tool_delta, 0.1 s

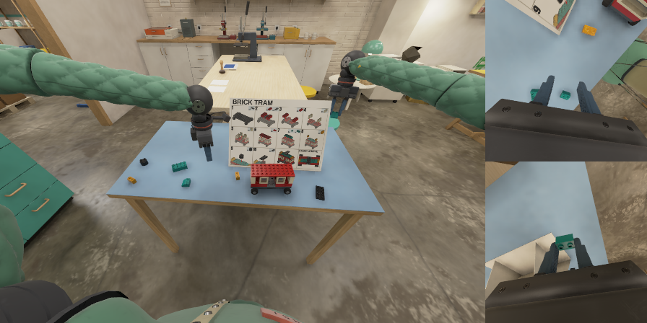R 448 371 732, -7 97 -22, 95 0 -30, 30. L -132 411 477, 0 100 0, 23 0 -97, 45. Base. Head 6 43. Camera 541, 0 69 72, 100 0 0

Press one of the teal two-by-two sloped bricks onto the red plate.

R475502475502500507489 L448470500500500491500 B500500500
